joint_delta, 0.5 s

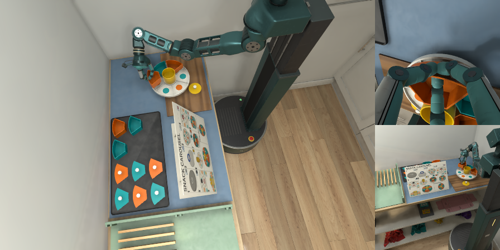R joints 20 61 52 58 -107 117, 632 -69 109, -5 27 -96, -38 -90 -24, 0, tips 0 -8 151, 6 3 151, -9 5 152. Torso joints 602. Base. Camera 434 668 1117, 1 -37 -93, -99 14 -6

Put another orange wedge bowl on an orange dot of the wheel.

R502493488494506483504t499511494i482492488m522488485 B500500500
